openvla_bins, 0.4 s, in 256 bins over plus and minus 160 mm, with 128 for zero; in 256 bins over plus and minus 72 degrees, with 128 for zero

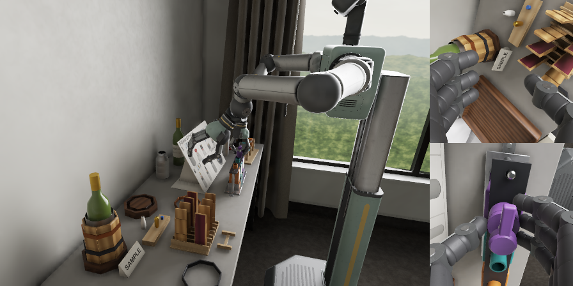R 138 49 1550, -4 93 36, 100 5 -3, 30, tips 0 -23 145, 23 21 146, 0 25 147, -23 21 146. L -59 45 998, -64 73 25, 76 56 33, 48, tips 0 34 145, 23 -32 147, 0 -32 147, -23 -32 147. Base. Camera 1533, 3 -93 -36

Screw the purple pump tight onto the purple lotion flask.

128 128 129 127 147 135 28 128 138 124 128 124 126 128 123 126 128 123 126 128 128 128 128 128 128 96 128 128 128 128 128 128 128 128 128 128 128 128 128 128 128
